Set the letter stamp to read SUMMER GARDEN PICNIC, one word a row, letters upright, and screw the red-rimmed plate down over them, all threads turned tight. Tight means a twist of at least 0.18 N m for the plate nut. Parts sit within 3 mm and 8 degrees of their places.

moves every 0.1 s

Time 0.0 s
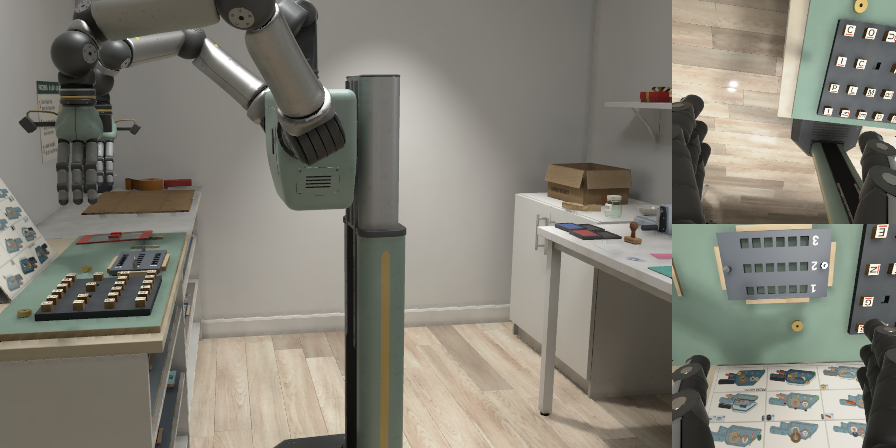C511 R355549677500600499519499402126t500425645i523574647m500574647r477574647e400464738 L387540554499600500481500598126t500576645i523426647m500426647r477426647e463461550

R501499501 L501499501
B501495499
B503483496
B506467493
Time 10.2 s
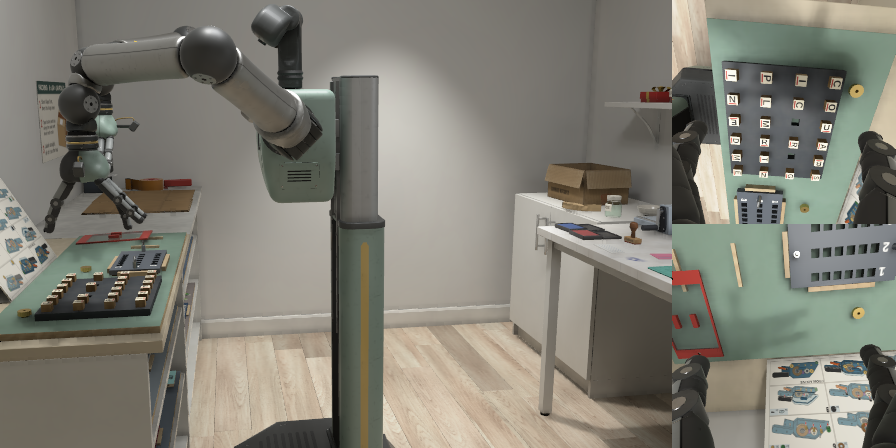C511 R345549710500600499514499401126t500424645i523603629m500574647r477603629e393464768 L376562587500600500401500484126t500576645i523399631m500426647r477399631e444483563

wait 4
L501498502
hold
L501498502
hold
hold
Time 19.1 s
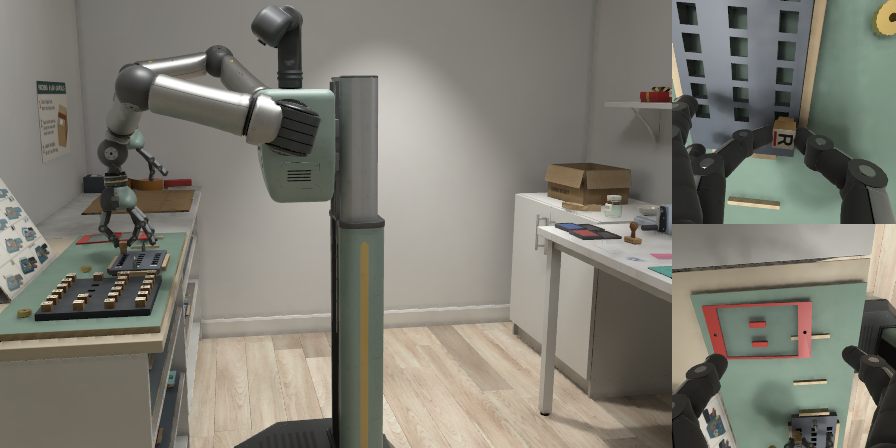C511 R342562778500600500599500515100t500441645i523601630m500558647r477602629e409474808 L358595697505600500401505484013t500516644i523422645m500485646r477422645e392497637

L503500499501500499500
L504501499
L504501499500500498500
hold
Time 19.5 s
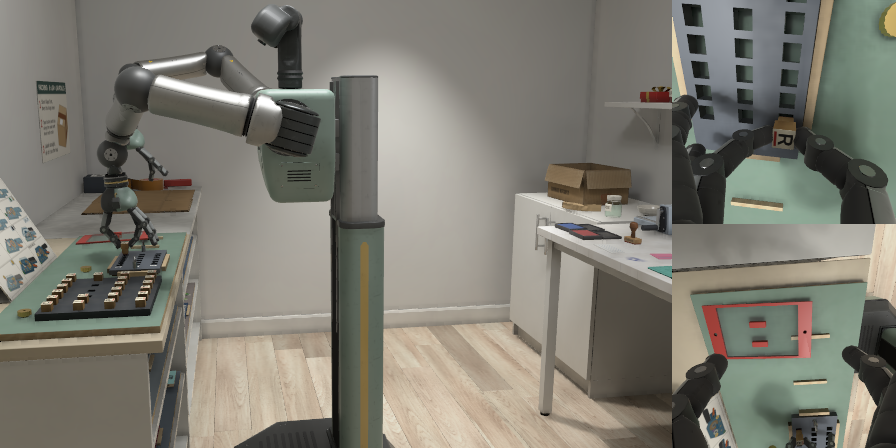C511 R342562778500600500599500515100t500441645i523601630m500558647r477602629e409474808 L359595696508600501402508484013t500516644i523422645m500485646r477422645e392497637

hold
hold
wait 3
L502500499
L502502499
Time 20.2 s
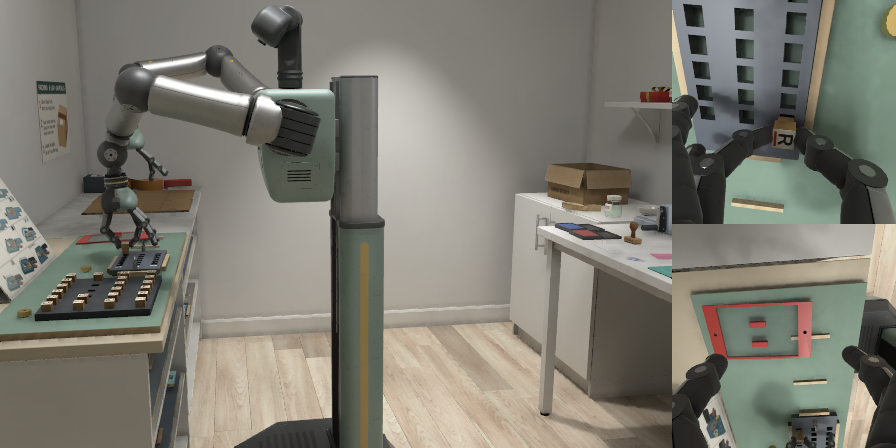C511 R342562778500600500599500515100t500441645i523601630m500558647r477602629e409474808 L359595696508600501402508484013t500516644i523422645m500485646r477422645e392497637

L501502500
L501502500
L501503499
L501504499
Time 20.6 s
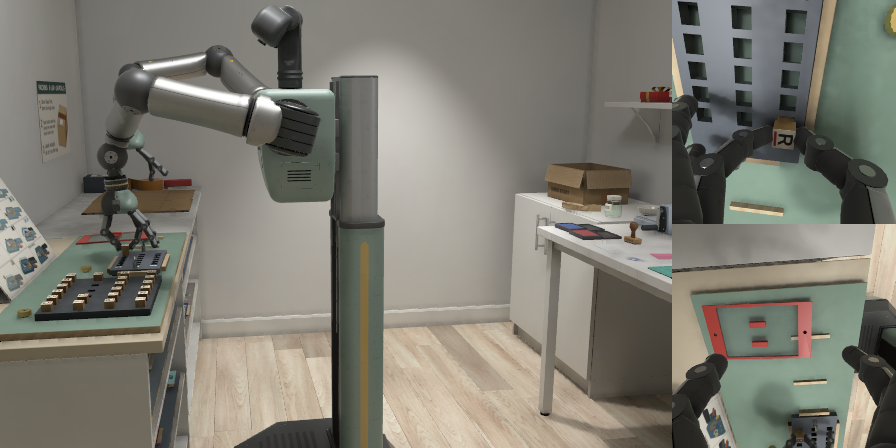C511 R342562778500600500599500515100t500441645i523601630m500558647r477602629e409474808 L359597697508600501402508484013t500516644i523422645m500485646r477422645e391498637

L501504499
L502504499
L502504499
L501503499
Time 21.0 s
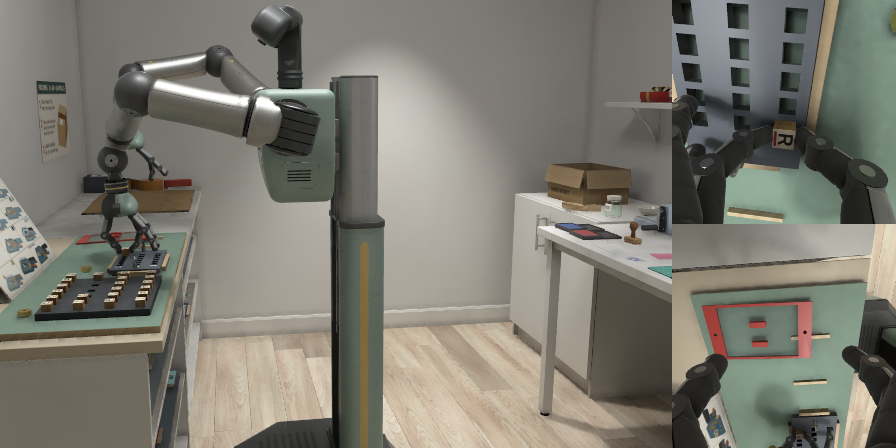C511 R342562778500600500599500515100t500441645i523601630m500558647r477602629e409474808 L359599696508600501402508484013t500516644i523422645m500485646r477422645e391500637

L501502499
hold
hold
Lt500489496m500518492
L501498500t500496499m500506498
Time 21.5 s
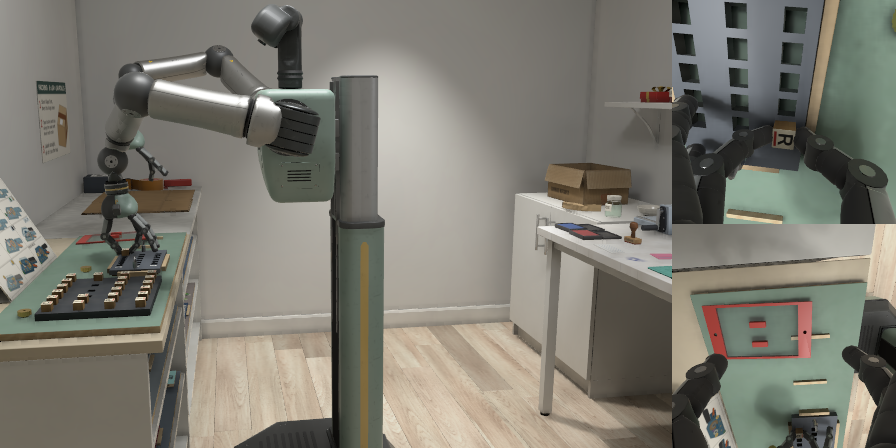C511 R342562778500600500599500515100t500441645i523601630m500558647r477602629e409474808 L359600696508600501402508484014t500516644i523422645m500485646r477422645e391500637

Lt500501500m500499500
hold
L502499499t500501500
L502497499m500500499
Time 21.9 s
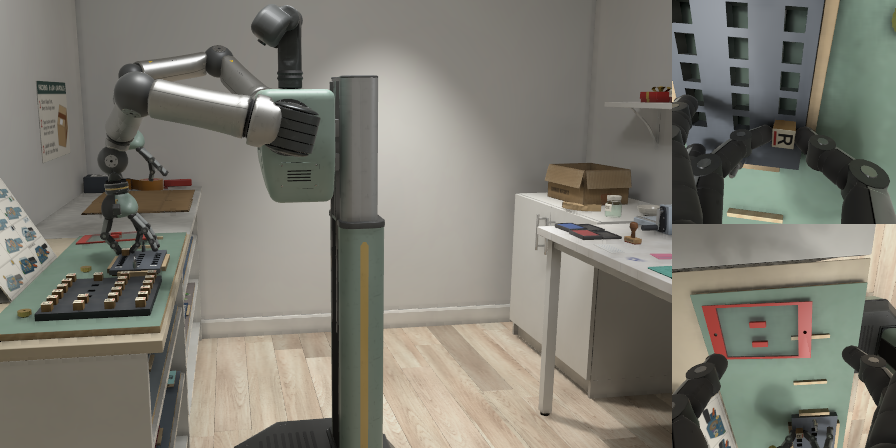C511 R342562778500600500599500515100t500441645i523601630m500558647r477602629e409474808 L359599697508600501402508484017t500518645i523422645m500483646r477422645e391500638

L501489499t500503500m500498500
L502481497m500497500
L508476487t500503499
L515477476t500502500i500490495r500490495
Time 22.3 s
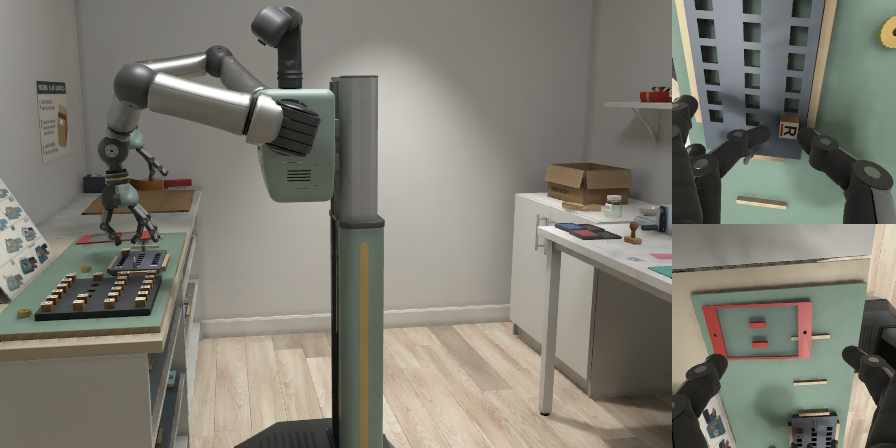C511 R342562778500600500599500515100t500441645i523601630m500558647r477602629e409474808 L361591693507600501402507484023t500521644i523422645m500481646r477422645e392496634

L521484463500500501500i500484491r500486492e508485460
L526491455i500484490m500499500r500483490e511489452
L528497452i500487491r500485490e513494451
L529499452500500500500i500489492r500489492e515497452
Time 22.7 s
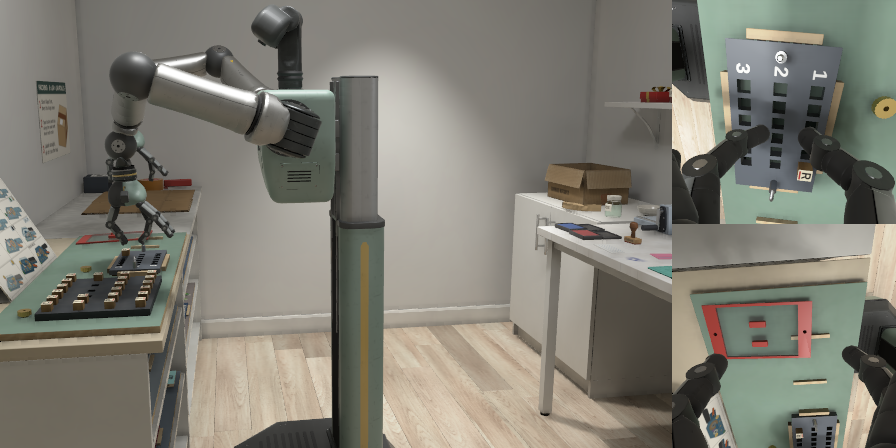C511 R342562778500600500599500515100t500441645i523601630m500558647r477602629e409475808 L372588674506600501401506484024t500522645i523404635m500480646r477403634e397491614

L528499453i500492494r500493494e518497453
L529499452
L529499452500500500500
L527501454i500499499
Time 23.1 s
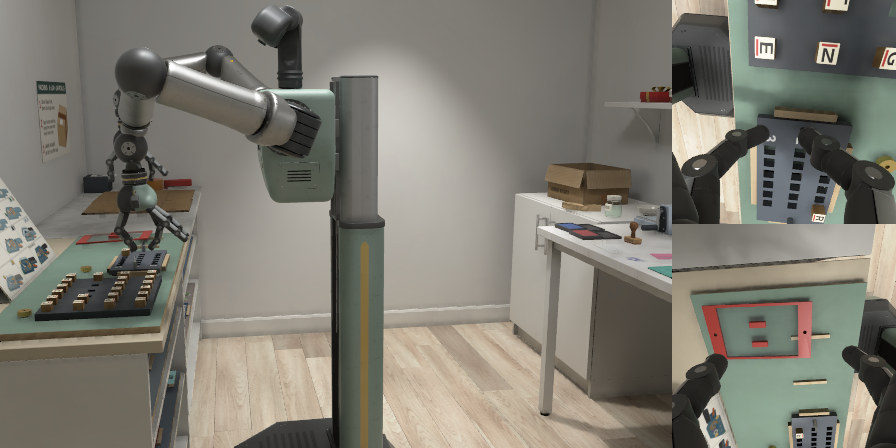C511 R342562778500600500599500515100t500441645i523601630m500558647r477602629e409475808 L383588654505600501401505484024t500522645i523398630m500480646r477398629e406490593

L524505459r500499499
L520511467
L514517478r500499500e510509484
L508521488
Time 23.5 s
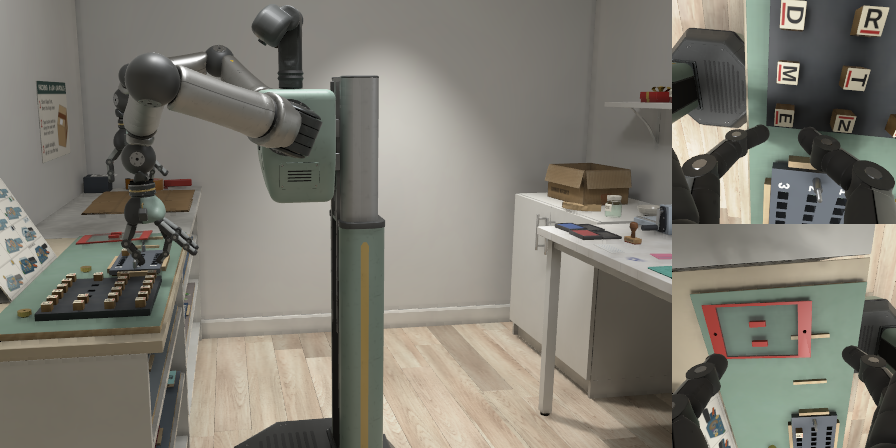C511 R342562778500600500599500515100t500441645i523601630m500558647r477602629e409475808 L391594641505600501401505484024t500522645i523398630m500480646r477397628e415493580

L503519495
L501515499
L501508500500500501500
hold
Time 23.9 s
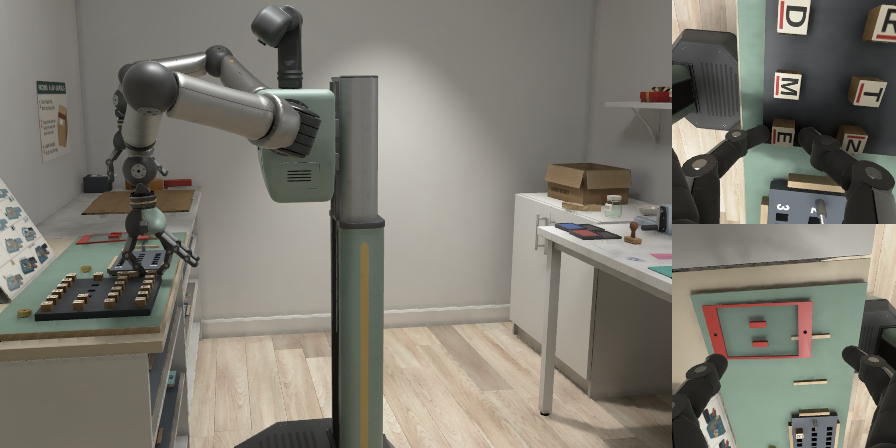C511 R342562778500600500599500515100t500441645i523601630m500558647r477602629e409475808 L391600641505600501401505484024t500522645i523399630m500480646r477397629e414497579

hold
L502500499t500499500m500501500
L502501499t500496500m500505500
hold
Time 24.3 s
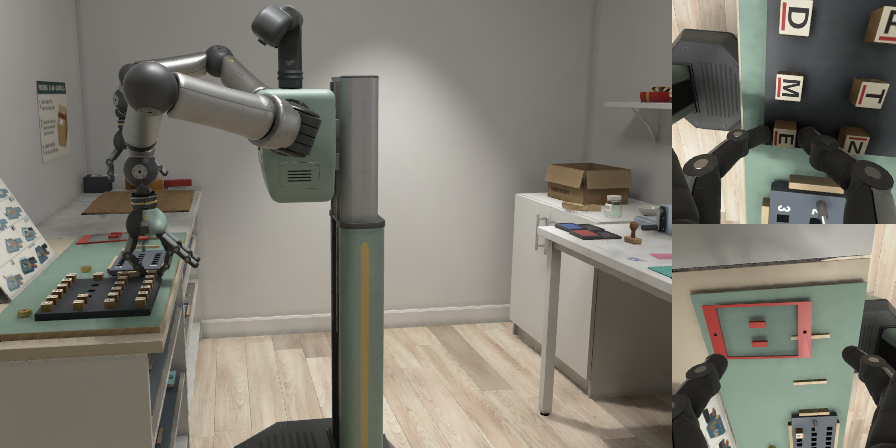C511 R342562778500600500599500515100t500441645i523601630m500558647r477602629e409475808 L391600640505600501401505484021t500520645i523399630m500482646r477397629e414497579

L501498499t500496500m500505500
L501491500t500496500m500505500
L501483501t500498500i500499499m500504499
L498475504t500493497i500501501m500512495r500503502
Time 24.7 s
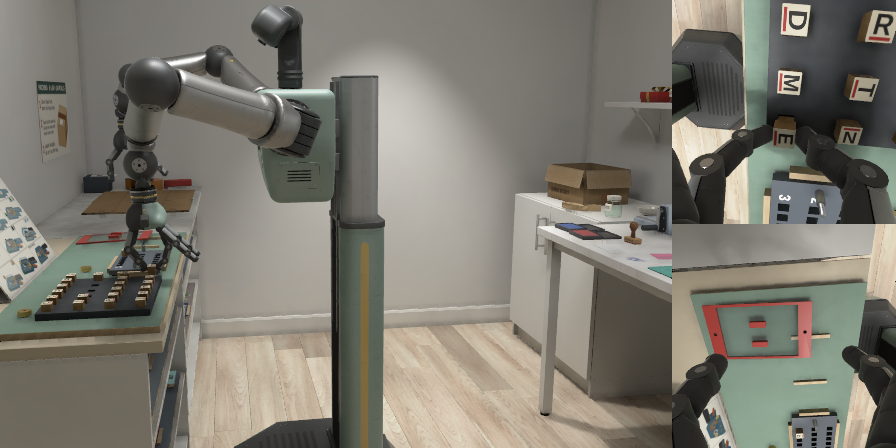C511 R342562778500600500599500515100t500441645i523601630m500558647r477602629e409475808 L391595641505600501401505484016t500518645i523399631m500484647r477397629e415495579

L493470511t500487494i500504504m500521490r500506505
L485474525t500485493i500507506m500523489r500506505e487482525
L478484537t500485494i500508506r500506505
L474493543i500507505r500506505
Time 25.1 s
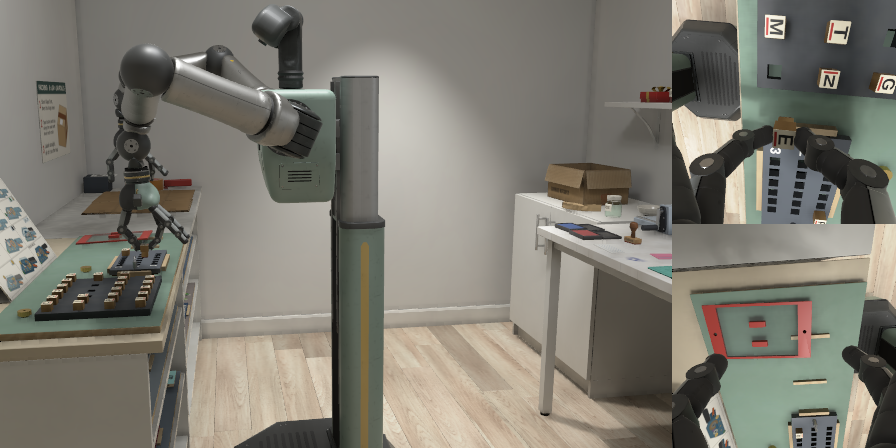C511 R342562778500600500599500515100t500441645i523601630m500558647r477602629e409475808 L384586653505600501401505484013t500516644i523406637m500486646r477404635e410489587

L472497545i500506504r500507505
L473499544i500507504r500507505
L474500544i500507504m500523489e478501548
L474500543i500506504r500505503
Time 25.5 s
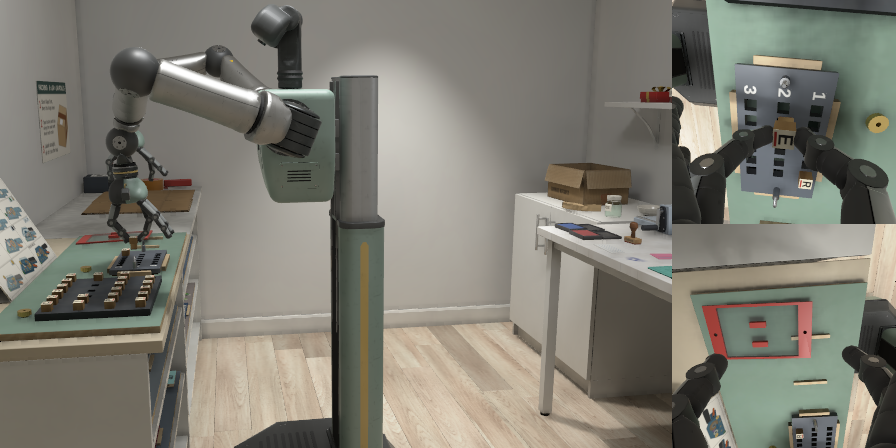C511 R342562778500600500599500515100t500441645i523601630m500558647r477602629e409475808 L371586673505600501401505484013t500516644i523414641m500486646r477411640e399489607

L475500540i500506503
L478503536
L481506531i500502501r500503502
L487511522i500503501r500503502
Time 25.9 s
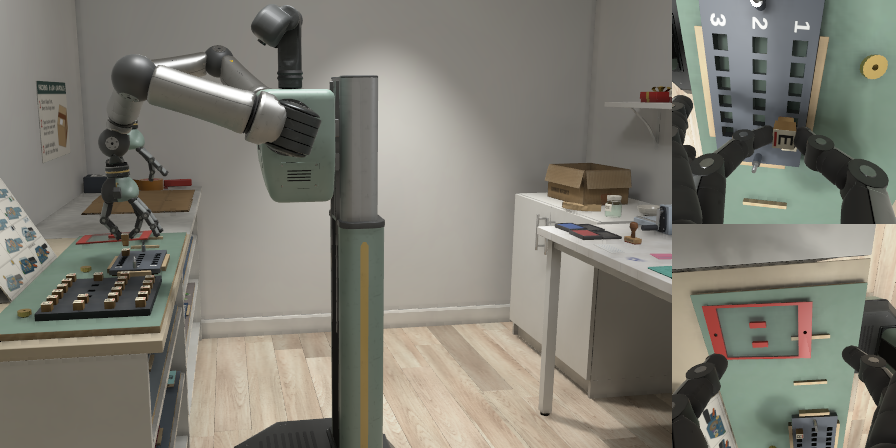C511 R342562778500600500599500515100t500441645i523601630m500558647r477602629e409474808 L362588688505600501401505484013t500516644i523418644m500486646r477415642e394491625

L492516515
L497516507r500501500
L499513502
L501507499
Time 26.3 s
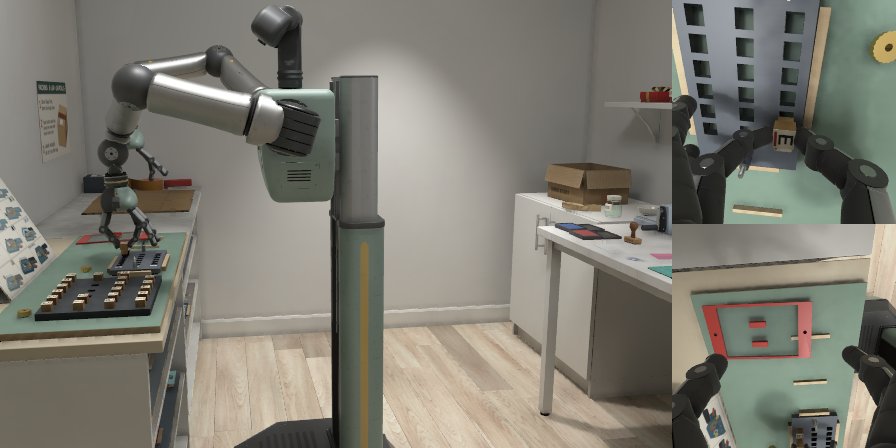C511 R342562778500600500599500515100t500441645i523601630m500558647r477602629e409474808 L360595691505600501401505484013t500516644i523421645m500486646r477417643e392496631

Li500501500r500502501
hold
hold
L501500499
L501501499501501499500
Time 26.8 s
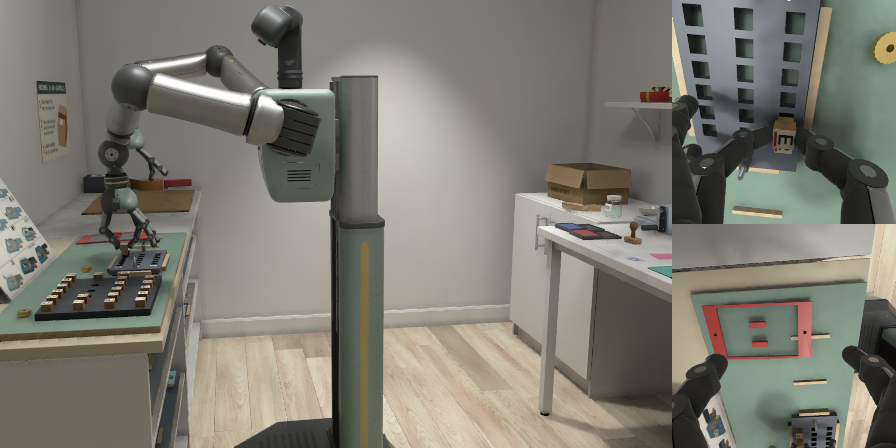C511 R342562778500600500599500515100t500441645i523601630m500558647r477602629e409474808 L360595691505600501401505484013t500516644i523423645m500486646r477419644e392496630

L501502499
L501502499
L501502499
L502503499
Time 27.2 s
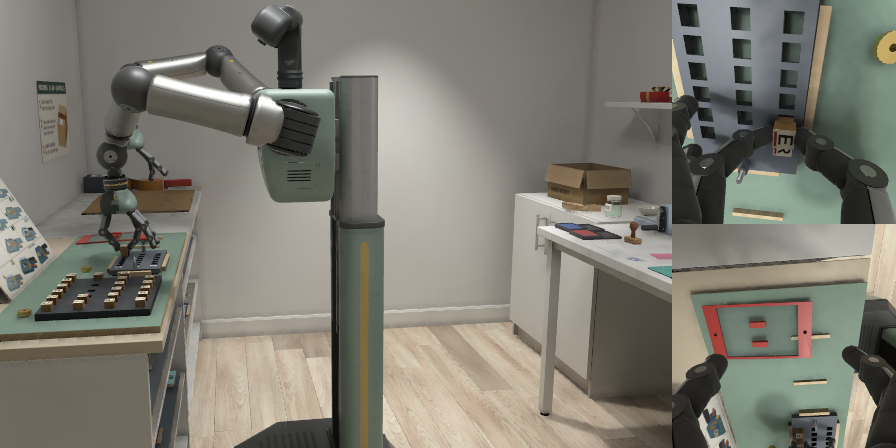C511 R342562778500600500599500515100t500441645i523601630m500558647r477602629e409474808 L360596691506600502401506485013t500516644i523423645m500486646r477419644e392497630

L502503499
L501504499
L501504500
L501504500
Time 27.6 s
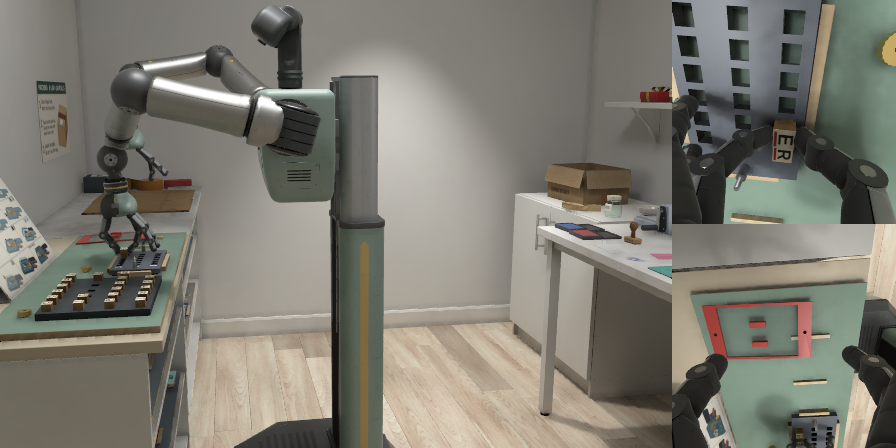C511 R342562778500600500599500515100t500441645i523601630m500558647r477602629e409474808 L360598691506600502401506485013t500516644i523423645m500486646r477419644e392499630

L501503499
L501503499
hold
hold
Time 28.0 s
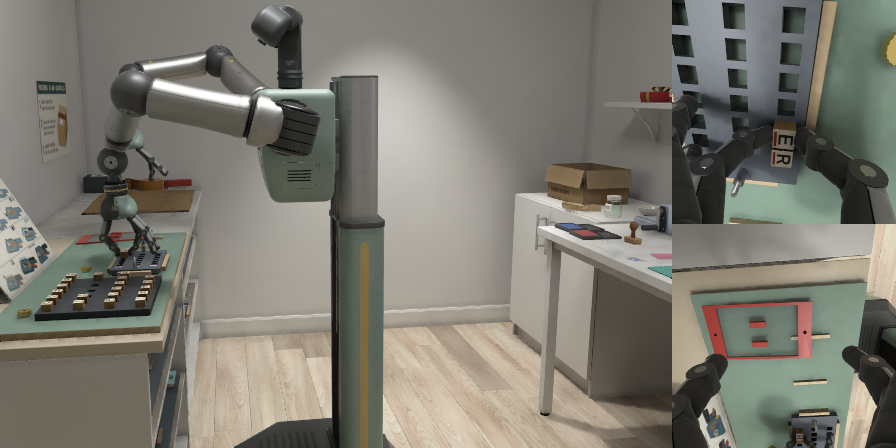C511 R342562778500600500599500515100t500441645i523601630m500558647r477602629e409474808 L360599691506600502401506485013t500516644i523423645m500486646r477419644e391499631

hold
Lt500493497m500512495
Lt500499500m500501500
Lt500501500m500499500
hold
L501498499t500501500m500500499
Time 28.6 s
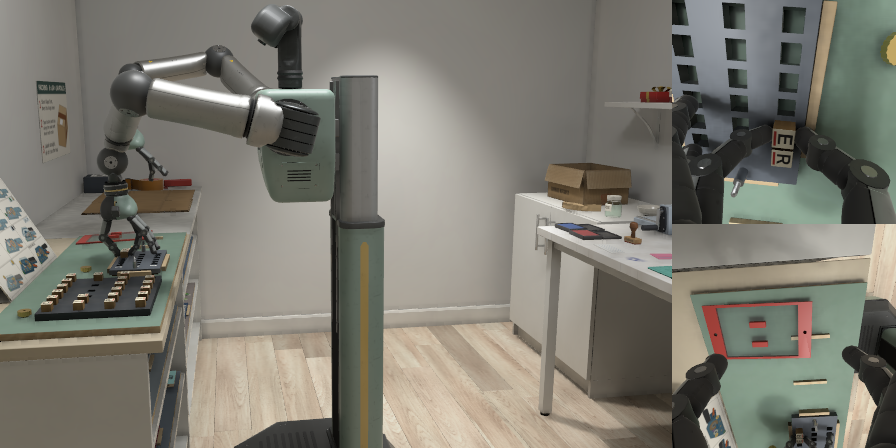C511 R342562778500600500599500515100t500441645i523601630m500558647r477602629e409474808 L360599691506600502401506485017t500518644i523423645m500483646r477419644e391499631

L501496499t500501500i500498499m500499500r500499499
L502489499t500503500m500497500
L502482497
L504477487i500496499r500496498e506484488
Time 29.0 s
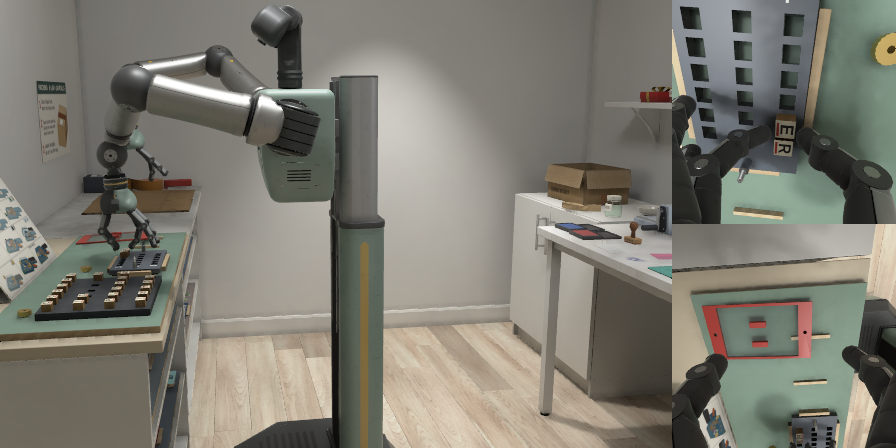C511 R342562778500600500599500515100t500441645i523601630m500558647r477602629e409474808 L360594690506600502401506485022t500520645i523421644m500481646r477418643e392497630

L508477473i500489494r500489494e508483476
L511484459t500501500i500486492r500486492e510487463
L513491450i500487492m500499500r500487491e513491455
L515497446i500489492r500491493
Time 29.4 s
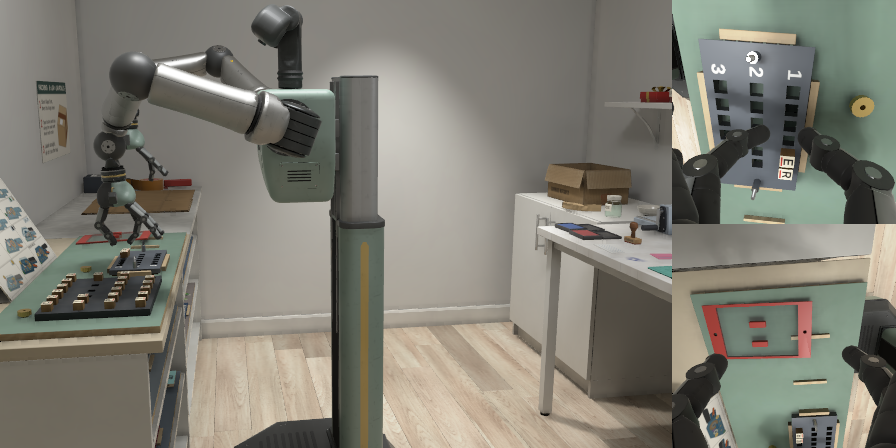C511 R342562778500600500599500515100t500441645i523601630m500558647r477602629e409475808 L365588672505600502401506485024t500521645i523406636m500480646r477404635e397491614

L515499446t500501500i500491493r500492494
L515499447i500493494
L515499447499499500500r500497497
L515499446i500497498r500499499e525498461
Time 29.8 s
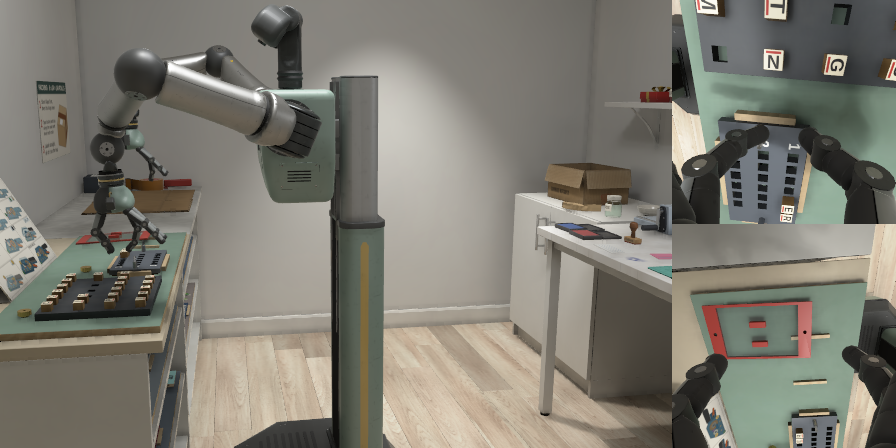C511 R342562778500600500599500515100t500441645i523601630m500558647r477602629e409475808 L371588649505600502401505484025t500522645i523399630m500480646r477400631e406490594

L515499446r500497497e527498463
L515500447r500497497e528500465
L515500447r500496497
L514500449
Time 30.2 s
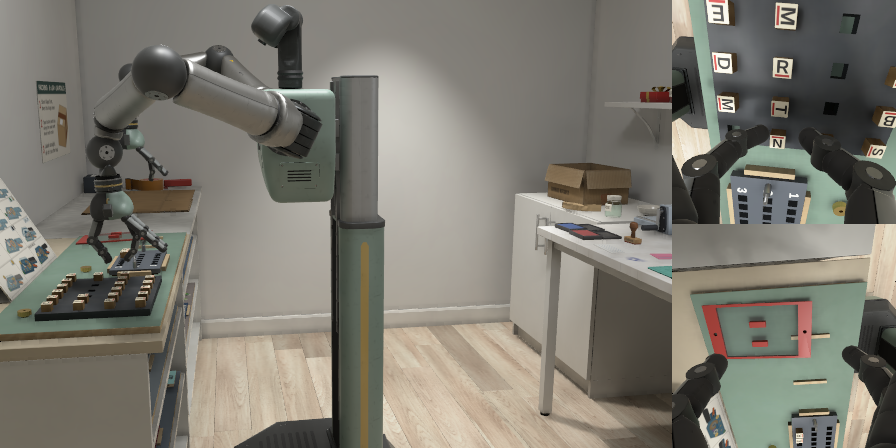C511 R342562778500600500599500515100t500441645i523601630m500558647r477602629e409475808 L376588626505600502401505484025t500522645i523397629m500480646r477399630e419490577

L514501450
L513505455r500499499
L511510463
L507517475e510508491
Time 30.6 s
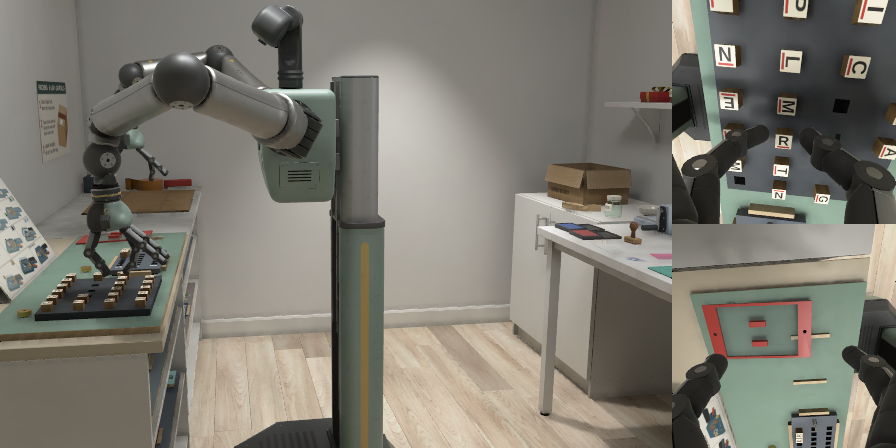C511 R342562778500600500599500515100t500441645i523601630m500558647r477602629e409475808 L381592608505600502401505484025t500522645i523397629m500480646r477397629e431494565

L504521487
L502519495
L501515499
L501507500
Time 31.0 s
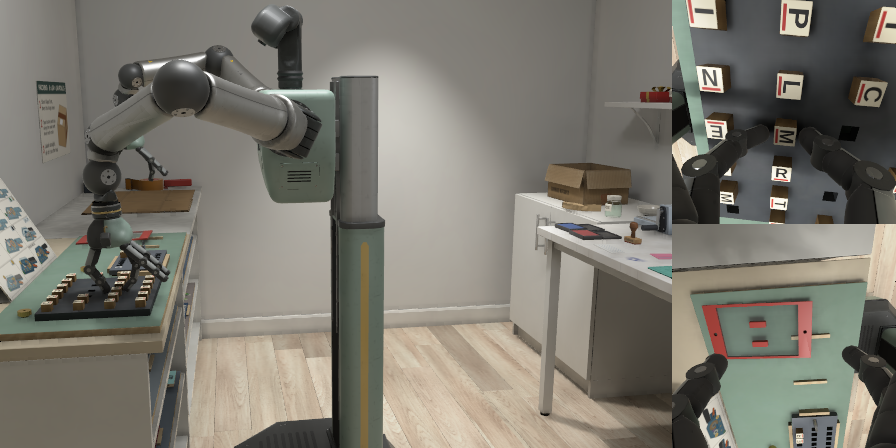C511 R342562778500600500599500515100t500441645i523601630m500558647r477602629e409475808 L381600605505600501401506484025t500522645i523397629m500480646r477397629e431497564

L501502500
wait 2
Lt500499500m500501500
L500500500t500496500m500505500
hold
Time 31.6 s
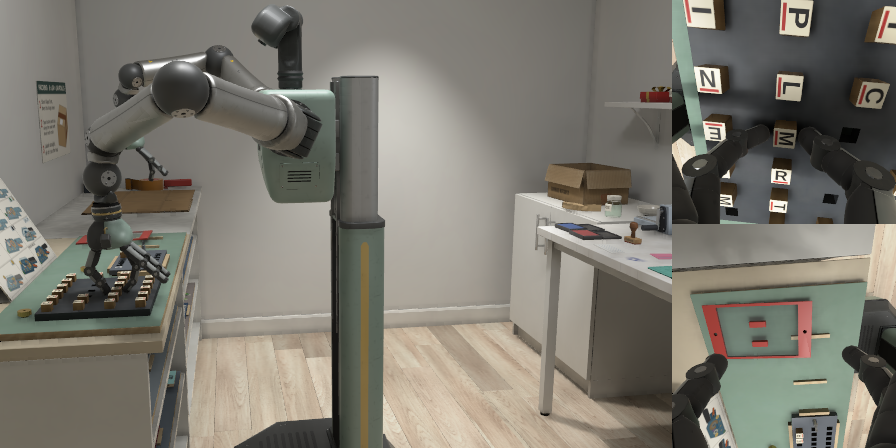C511 R342562778500600500599500515100t500441645i523601630m500558647r477602629e409475808 L381600605505600501401505484023t500521645i523397629m500481646r477397629e431498564

L501499500t500496500m500505500
L501492500t500496500m500505500
L501483501t500501500m500501500
L500474506t500495498i500501501m500509496r500502502
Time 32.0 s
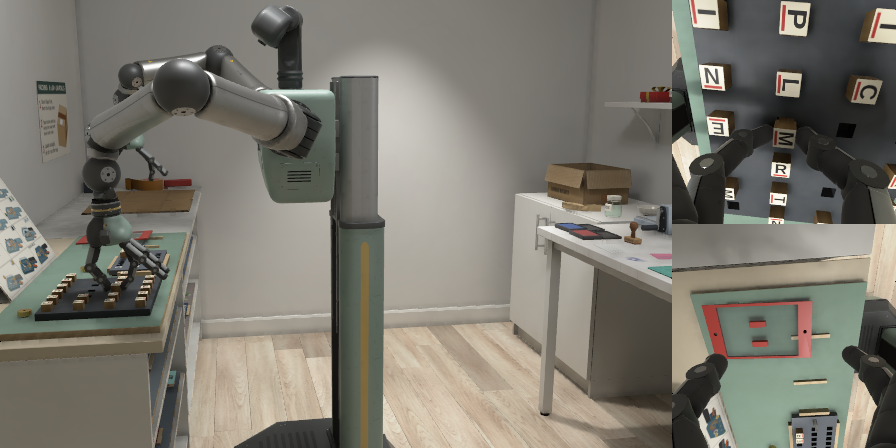C511 R342562778500600500599500515100t500441645i523601630m500558647r477602629e409475808 L381597606505600501401505484017t500518645i523397629m500484647r477397629e432496564

L498469513t500489496i500504504m500518492r500506505
L493474528t500484494i500507506m500523489
L489484542t500485494i500507506m500521490r500506505e473484525
L488493550499500500500t500484494i500507505m500522490r500506505
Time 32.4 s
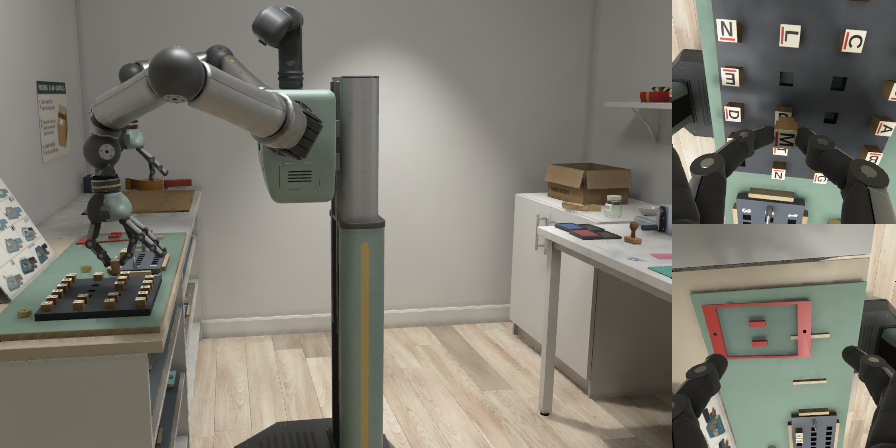C511 R342562778500600500599500515100t500441645i523601630m500558647r477602629e409475808 L378586617505600501401505484013t500517644i523403634m500486646r477403634e426490570

L487497552t500485494i500507505r500506505
L488500552i500506504r500507505
L488500550i500507504
L488500550
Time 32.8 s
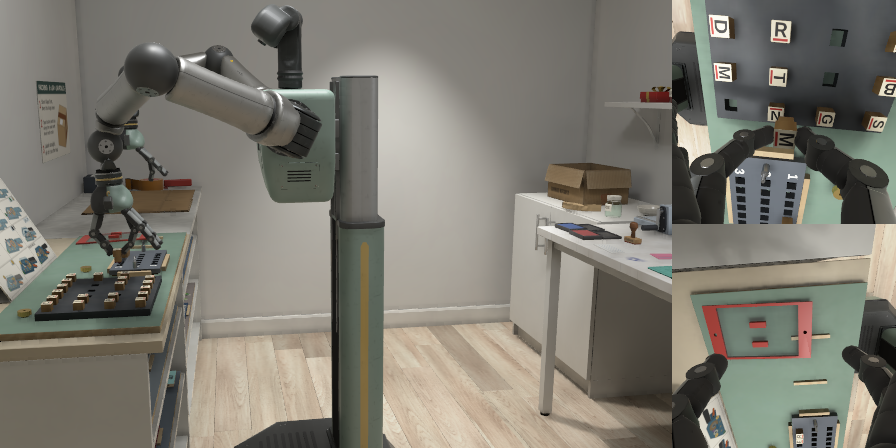C511 R342562778500600500599500515100t500441645i523601630m500558647r477602629e409475808 L373586640505600500401505484013t500517644i523411639m500486646r477410639e412488585

L488499550i500506504r500503502e473499540
L488499550i500506503r500504502e476499541
L487499551e478500543
L488500549i500502501
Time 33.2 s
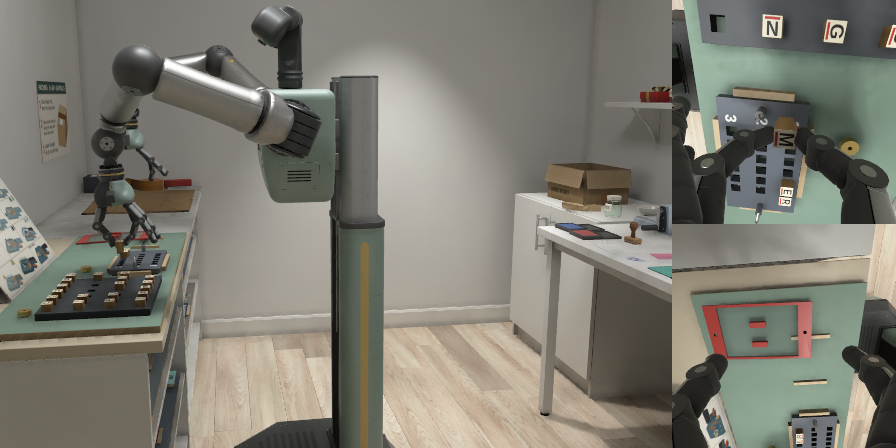C511 R342562778500600500599500515100t500441645i523601630m500558647r477602629e409475808 L367586662505600500401505484013t500517644i523418644m500486646r477414642e401488604

L489500547i500503501r500504502
L490502541
L491506535r500504502
L494512526
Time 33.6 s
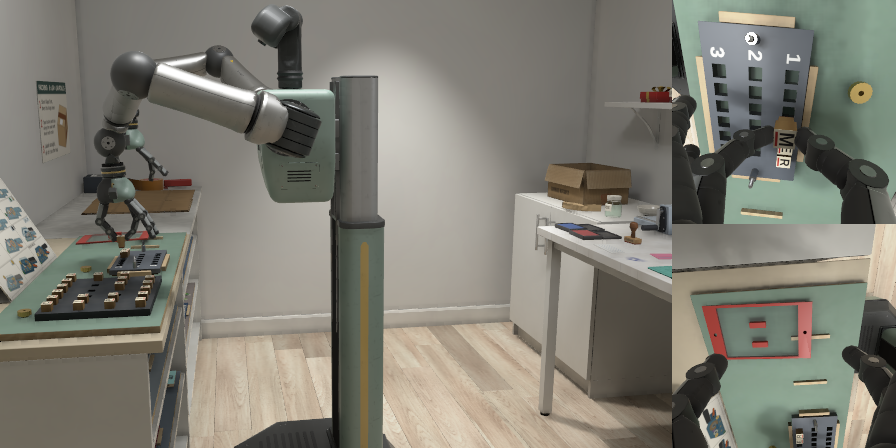C511 R342562778500600500599500515100t500441645i523601630m500558647r477602629e409475808 L362587681506600500401506484013t500517644i523421645m500486646r477418643e395491621

L497516516i500501500r500503501
L499516508
L500513502r500503501
L501507499
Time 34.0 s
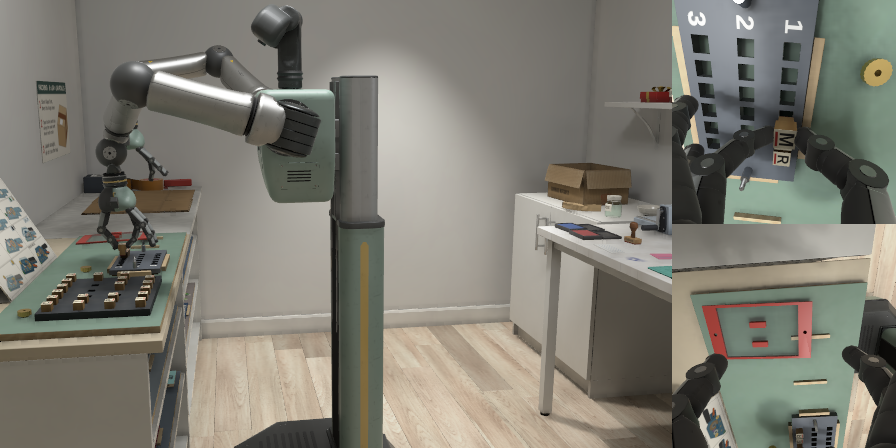C511 R342562778500600500599500515100t500441645i523601630m500558647r477602629e409475808 L361594686505600500401505484013t500517644i523422645m500486646r477421645e393495626

hold
hold
hold
L502500499501500501500
L502501499501499502500
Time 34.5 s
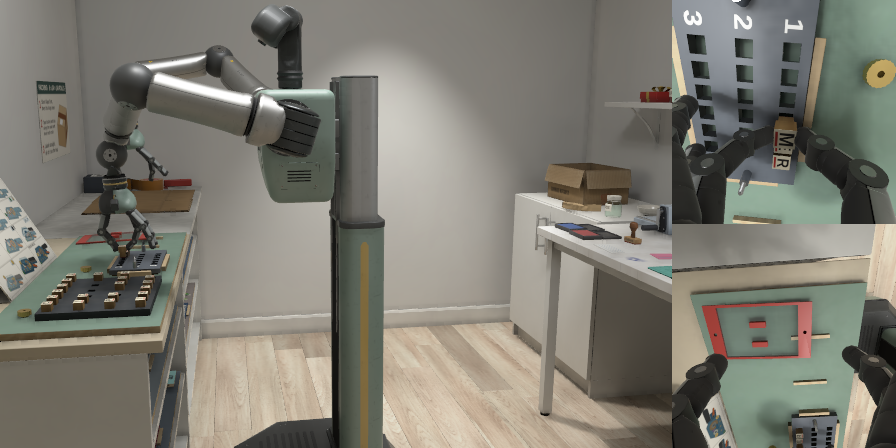C511 R342562778500600500599500515100t500441645i523601630m500558647r477602629e409475808 L361595686505600501401505484013t500517644i523422645m500486646r477422645e393496625

L502502499
L502502500501500501500
L501502500
L501502500
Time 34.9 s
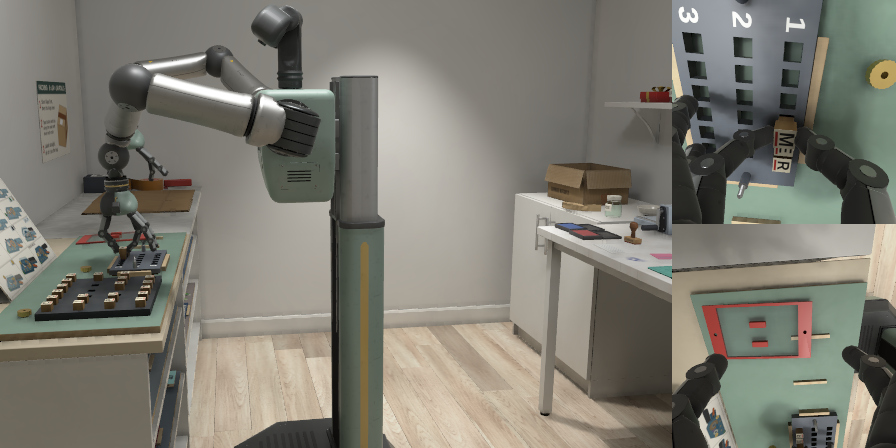C511 R342562778500600500599500515100t500441645i523601630m500558647r477602629e409475808 L361596686503600502401504484013t500517644i523422645m500486646r477422645e393496624

L501503499
L501504499
L501505499
L502504499
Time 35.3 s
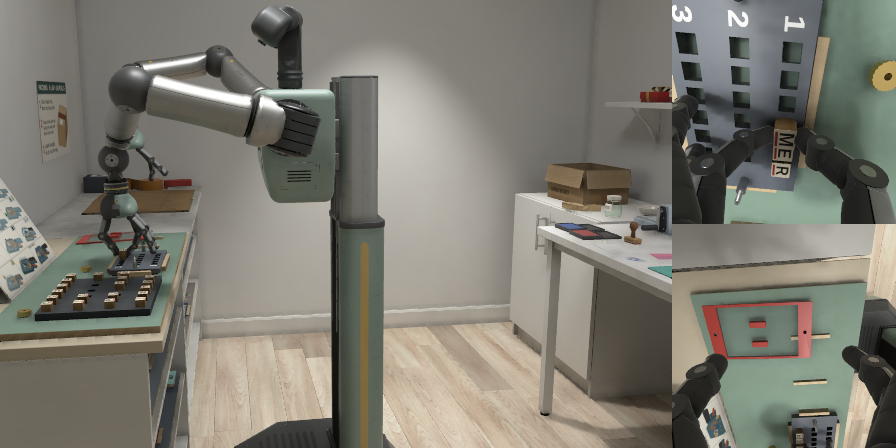C511 R342562778500600500599500515100t500441645i523601630m500558647r477602629e409475808 L361598686503600502401504484013t500517644i523422645m500486646r477422645e392498624

L502504500
L501503500
hold
L501500499
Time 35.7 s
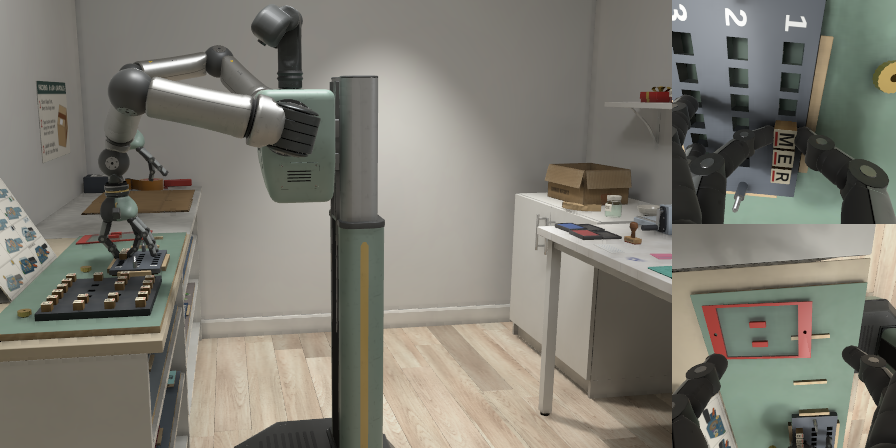C511 R342562778500600500599500515100t500441645i523601630m500558647r477602629e409475808 L361599686503600502401504484013t500517644i523422645m500486646r477422645e392499625

hold
hold
Lt500488495m500516493
L501499499t500496498m500506498
L501498499t500501500m500499500
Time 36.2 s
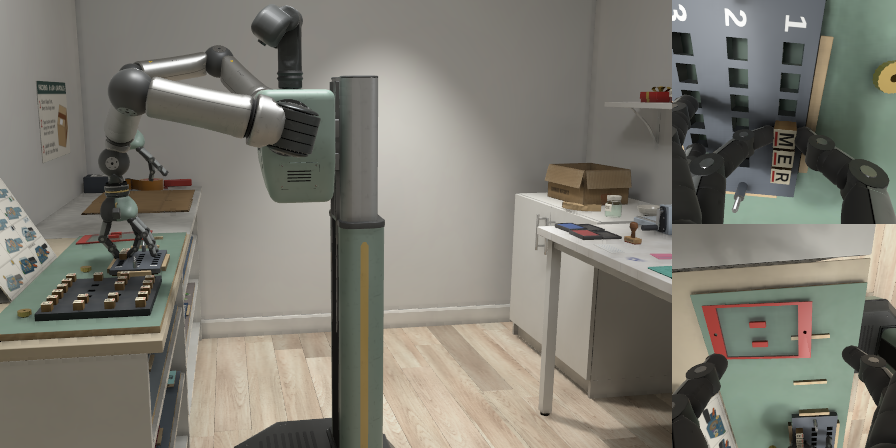C511 R342562778500600500599500515100t500441645i523601630m500558647r477602629e409475808 L361599686503600502401504484015t500518644i523422645m500485646r477422645e392499625

hold
Lt500501500
Lt500501500m500500499
Lt500503500i500498499m500497500r500498499
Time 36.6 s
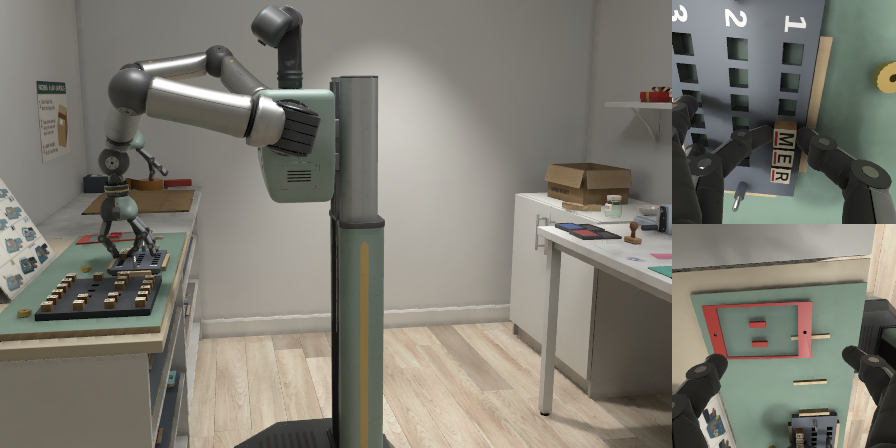C511 R342562778500600500599500515100t500441645i523601630m500558647r477602629e409475808 L361599686503600502401504484018t500519645i523422645m500484646r477422645e392499624

Lt500503500m500497500
hold
Lt500501500i500489495m500498500r500489494
Li500487493r500486492
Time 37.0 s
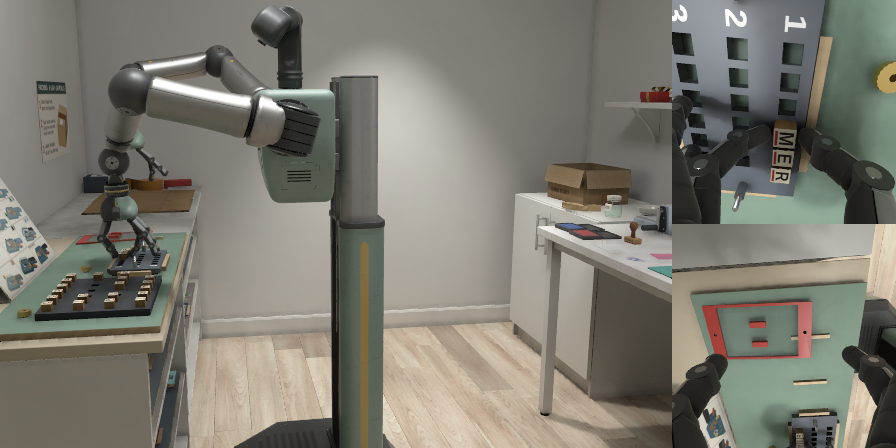C511 R342562778500600500599500515100t500441645i523601630m500558647r477602629e409475808 L361599686503600502401504484023t500522645i523416642m500481646r477416642e392499624

Li500484490r500486492
Li500487491r500488492
Li500490492r500490493
L501497499i500493495r500493494
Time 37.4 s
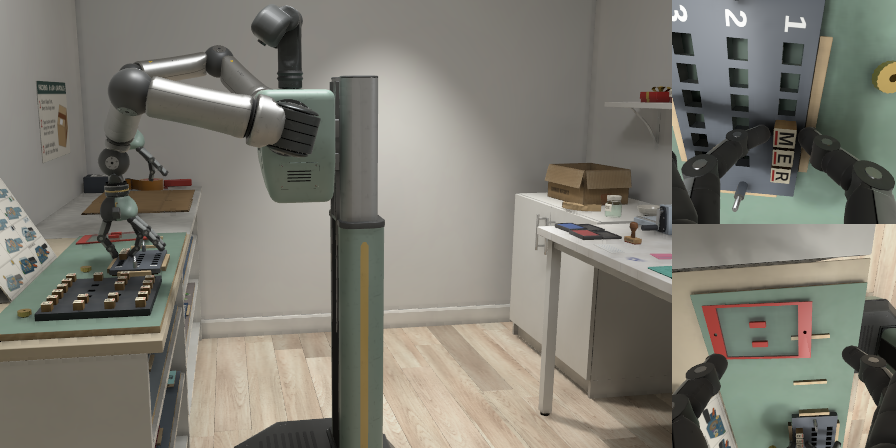C511 R342562778500600500599500515100t500441645i523601630m500558647r477602629e409475808 L361599686503600502401504484024t500522645i523401632m500480646r477401632e392499624

L501489499r500495496
L502481497e504486499
L508477488i500499499
L515477476
